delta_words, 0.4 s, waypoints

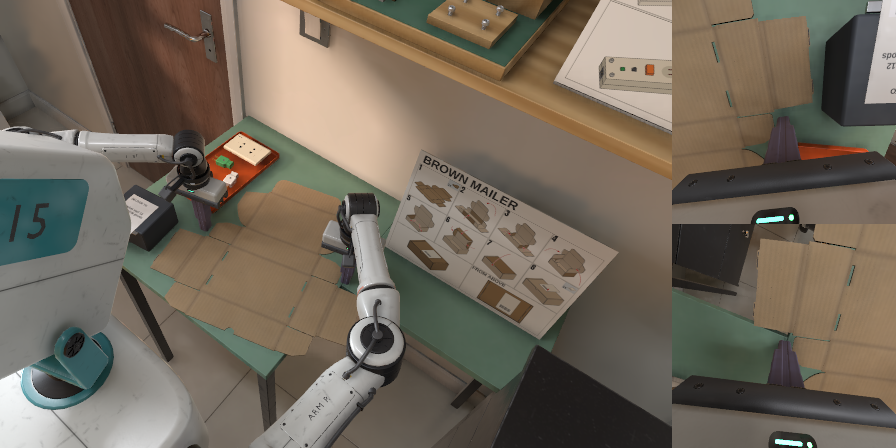R 110 943 574, 0 100 0, -93 0 35, 0. L -244 943 709, 0 100 0, -93 0 36, 0. Base. Camera 955, 7 79 61, 100 -9 0

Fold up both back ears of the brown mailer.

R left 10 away 4 L right 12 down 1 near 4 B500500500
